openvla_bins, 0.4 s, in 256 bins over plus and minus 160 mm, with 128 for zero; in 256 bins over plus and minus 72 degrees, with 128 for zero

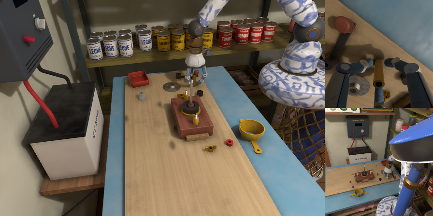R 155 -132 1085, 5 80 60, 22 57 -79, 29, tips 0 -23 147, 19 11 147, -19 11 147. Base. Camera 593, -5 -80 -60

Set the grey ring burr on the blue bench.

127 116 119 128 128 128 75 128 123 128 133 131 128 124 130 128 128 128 128
